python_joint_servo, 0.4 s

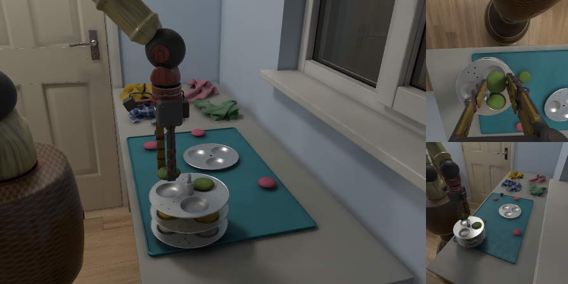R joints 35 -15 48 101 1 46 -24, 381 -239 178, 1 2 -100, 21 98 2, 46. Torso joints 181. Base. Camera 94 -964 617, 44 79 -43, 88 -48 3
arm.servo_j([0.610, -0.268, 0.837, 1.767, 0.024, 0.807, -0.415])
arm.gripper.move(0.046)
torso.move(0.181)
base.move(0.000, 0.000, 0.000)

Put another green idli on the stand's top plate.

arm.servo_j([0.624, -0.257, 0.844, 1.763, 0.005, 0.791, -0.416])
